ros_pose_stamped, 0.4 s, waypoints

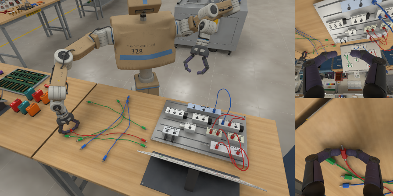R 433 -530 -3, 0 0 -100, -46 89 0, 10, tips 0 -15 128, 0 12 128. L 429 197 304, 36 -30 -88, 64 76 0, 30, tips 0 24 130, 0 -23 131. Base. Camera 1174 -156 871, -73 10 -68, 17 98 -4
right_pose: {position: {x: 0.4330, y: -0.5296, z: -0.0033}, orientation: {x: -0.239, y: 0.971, z: -0.001, w: 0.000}}
right_gripper: {position: 0.0105}
right_thumb: {thumb_x: 0.0000, thumb_y: -0.0146, thumb_z: 0.1281}
right_index: {index_x: 0.0000, index_y: 0.0124, index_z: 0.1285}
left_pose: {position: {x: 0.4291, y: 0.1975, z: 0.3038}, orientation: {x: 0.332, y: 0.912, z: -0.084, w: 0.227}}
left_gripper: {position: 0.0305}
left_thumb: {thumb_x: 0.0000, thumb_y: 0.0237, thumb_z: 0.1298}
left_index: {index_x: 0.0000, index_y: -0.0234, index_z: 0.1307}
base: {forward: 0.0000, left: 0.0000, turn_left: 0.000}

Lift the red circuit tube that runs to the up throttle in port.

right_pose: {position: {x: 0.4331, y: -0.5301, z: 0.0173}, orientation: {x: -0.239, y: 0.971, z: -0.001, w: 0.001}}
right_gripper: {position: 0.0000}
right_thumb: {thumb_x: 0.0000, thumb_y: 0.0008, thumb_z: 0.1203}
right_index: {index_x: 0.0000, index_y: -0.0097, index_z: 0.1153}
left_pose: {position: {x: 0.4292, y: 0.1972, z: 0.3039}, orientation: {x: 0.332, y: 0.912, z: -0.085, w: 0.227}}
left_gripper: {position: 0.0304}
left_index: {index_x: 0.0000, index_y: -0.0237, index_z: 0.1306}
